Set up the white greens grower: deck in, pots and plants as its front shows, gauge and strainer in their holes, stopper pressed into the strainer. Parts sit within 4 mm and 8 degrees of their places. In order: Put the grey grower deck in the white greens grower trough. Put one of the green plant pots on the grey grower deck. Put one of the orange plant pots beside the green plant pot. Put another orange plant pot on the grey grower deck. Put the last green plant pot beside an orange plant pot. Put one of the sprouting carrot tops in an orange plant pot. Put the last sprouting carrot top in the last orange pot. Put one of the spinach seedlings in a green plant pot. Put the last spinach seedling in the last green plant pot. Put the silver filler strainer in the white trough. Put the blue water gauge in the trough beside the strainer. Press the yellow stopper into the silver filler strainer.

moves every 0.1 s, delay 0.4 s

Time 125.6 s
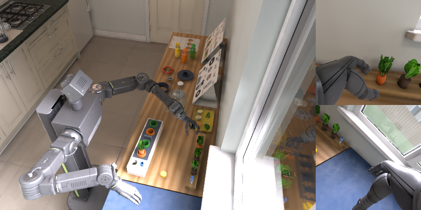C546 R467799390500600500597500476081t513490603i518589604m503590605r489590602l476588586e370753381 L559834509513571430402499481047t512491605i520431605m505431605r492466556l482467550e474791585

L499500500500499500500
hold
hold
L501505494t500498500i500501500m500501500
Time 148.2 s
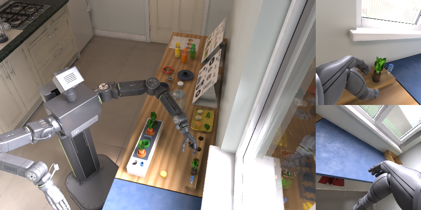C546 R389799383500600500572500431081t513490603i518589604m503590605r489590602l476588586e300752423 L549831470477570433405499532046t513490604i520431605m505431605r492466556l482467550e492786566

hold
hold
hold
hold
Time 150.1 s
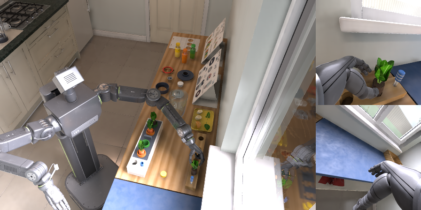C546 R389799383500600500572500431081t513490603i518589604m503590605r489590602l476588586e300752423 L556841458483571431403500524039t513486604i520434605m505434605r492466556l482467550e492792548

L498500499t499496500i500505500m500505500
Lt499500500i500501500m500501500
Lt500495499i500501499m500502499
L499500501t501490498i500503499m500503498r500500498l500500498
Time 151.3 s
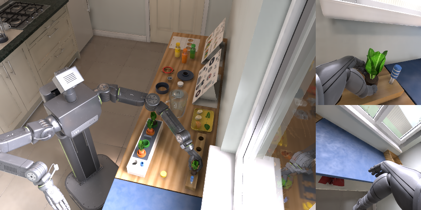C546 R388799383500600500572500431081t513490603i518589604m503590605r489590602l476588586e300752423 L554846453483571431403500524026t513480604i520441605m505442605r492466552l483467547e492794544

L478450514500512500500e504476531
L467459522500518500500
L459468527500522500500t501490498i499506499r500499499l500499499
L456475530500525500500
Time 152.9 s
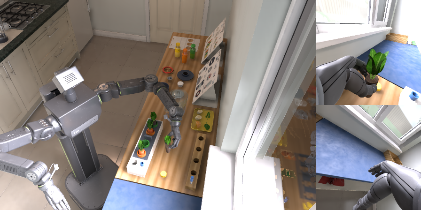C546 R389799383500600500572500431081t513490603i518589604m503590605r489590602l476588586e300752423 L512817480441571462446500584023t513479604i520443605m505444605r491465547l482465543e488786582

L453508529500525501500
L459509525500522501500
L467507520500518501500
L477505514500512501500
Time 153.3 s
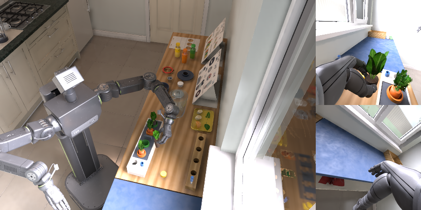C546 R388799383500600500572500431081t513490603i518589604m503590605r489590602l476588586e300752423 L496819490433572480471500596023t513479604i520443605m505444605r491465547l482465543e485787588

L487502508500507500500
hold
hold
hold
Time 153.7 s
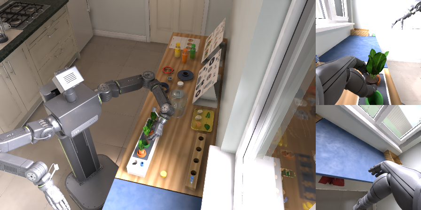C546 R388799383500600500572500431081t513490603i518589604m503590605r489590602l476588586e300752423 L483822498430571496494500600023t513479604i520443605m505444605r491465547l482465543e484787591

hold
L500508501499500503500
L501517502499500505500e502503496
L501525502499500505500e502506495
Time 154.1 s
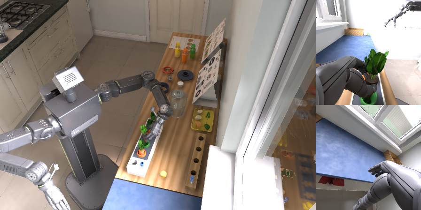C546 R389799383500600500572500431081t513490603i518589604m503590605r489590602l476588586e300752423 L481822499430571499498500600023t513479604i520443605m505444605r491465547l482465543e484787591

L501529502e502506495
L500530501e502507495
L499528501500500501500
L499523501
L499517501t501493498i499504499m500503499r500499499
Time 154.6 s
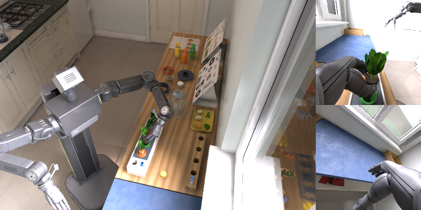C546 R388799383500600500572500431081t513490603i518589604m503590605r489590602l476588586e300752423 L482827499427568498498501600023t513479604i520443605m505444605r491465547l482465543e484789590

L499511501t500497500i500501500m500501500r500499500
L499506501t500501500i500499500m500499500r500501500
Lt500501500i500499500m500499500r500501500
L500499501t500502500i500498500m500498500
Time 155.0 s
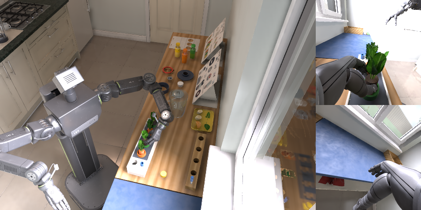C546 R388799383500600500572500431081t513490603i518589604m503590605r489590602l476588586e300752423 L482836500426567498498501600023t513479604i520443605m505444605r491465547l482465543e485791589

L501497501t500502500i500497500m500497500
L502496501t500505500i500494500m500494500r500500501l500500501
Lt500505500m500494500r500501503l500501503
Ll500501505
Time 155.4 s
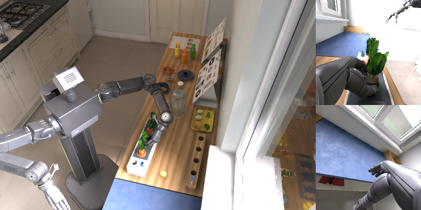C546 R388799383500600500572500431081t513490603i518589604m503590605r489590602l476588586e300752423 L482839500426567498498501600027t513481604i520442605m505442605r491465547l482465542e485792588

Lr500501505l500500503
Li500499500l500500501
Lr500500503l500500501
Lr500500503
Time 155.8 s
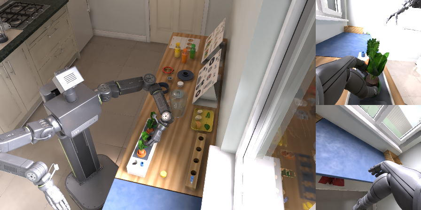C546 R389799383500600500572500431081t513490603i518589604m503590605r489590602l476588586e300752423 L482838500426567498498501600037t513486604i520436605m505436605r491466549l482466544e485791588

Lr500500502
Ll501500501
Ll501501503
hold
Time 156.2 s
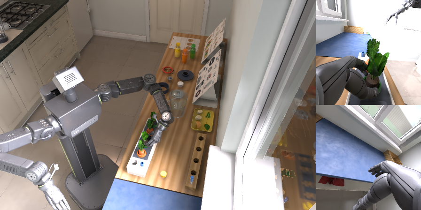C546 R388799383500600500572500431081t513490603i518589604m503590605r489590602l476588586e300752423 L482838500426567498498501600039t513487604i520435605m505435605r492467554l481466547e485791588

Ll500500501e502495497
Le503490496
L500499500e504484495
Le504483495
Le504481494
Re501497500 Le504480493
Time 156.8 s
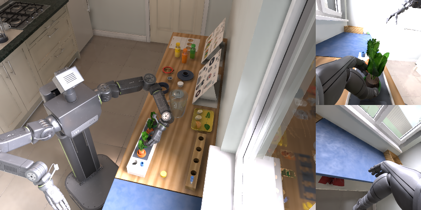C546 R389799383500600500572500431081t513490603i518589604m503590605r489590602l476588586e300752423 L482838500426567498498501600039t513487604i520435605m505435605r492467555l482467550e485790588

Re501497501 Le504479492
Re501502500 Le504478491
Le503478490
hold
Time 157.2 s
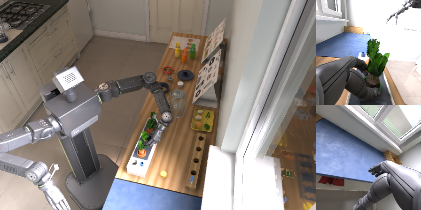C546 R389799383500600500572500431081t513490603i518589604m503590605r489590602l476588586e300752423 L482838499426567498498501600039t513487604i520435605m505435605r492467555l482467550e486784586

hold
hold
hold
hold
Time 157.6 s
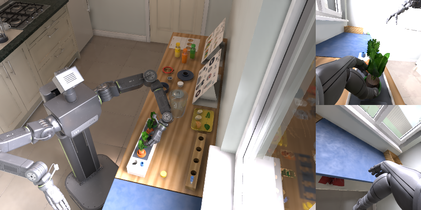C546 R389799383500600500572500431081t513490603i518589604m503590605r489590602l476588586e300752423 L482838499426567498498501600039t513487604i520435605m505435605r492467555l482467550e487778584

L507492501t500502500i500498500m500498500
L517483501
L530471504500498499500e499501503
L540462507501496499500t500502500i500498500m500498500e498505506
L545455515503490499500t500506500i500494500m500494500e495507514
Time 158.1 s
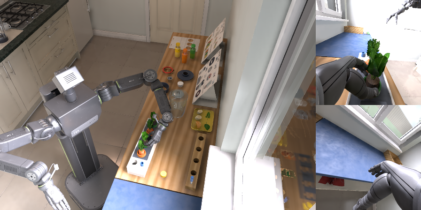C546 R389799383500600500572500431081t513490603i518589604m503590605r489590602l476588586e300752423 L483837500426567498498501600040t513487604i520434605m505434605r492467555l482467550e487777583

L547451523504485498500
L546451530505481498500
L544452536506479497500
L541457543507478497500
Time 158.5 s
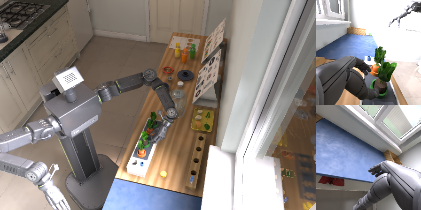C546 R389799383500600500572500431081t513490603i518589604m503590605r489590602l476588586e300752423 L494827501427568496494500600047t513490604i520431605m505431605r492467555l482467550e487778585

L537463550507477497500
L531473559507476497500
L524481564507477497500
L517490563506480498500
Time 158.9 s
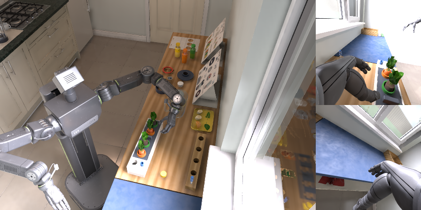C546 R388799383500600500572500431081t513490603i518589604m503590605r489590602l476588586e300752423 L509811512431570484472494596054t512494604i520427605m505427605r492467555l482467550e482778594

L512495557505483498500
L509499553505484498500
Re500499500 L508500557506483498500e474507525
L509500565506481497500e471500527
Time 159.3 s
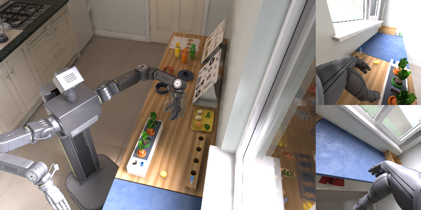C546 R389799383500600500572500431081t513490603i518589604m503590605r489590602l476588586e300752423 L519804531439574472448488584054t512494604i520427605m505427605r492467555l482467550e474782605

Re500498500 L509499571507479497500e468493527
L510498574507479497500e469492525
Re502500500 L510499574507478497500e469488521
L511499573507478497500e470483518
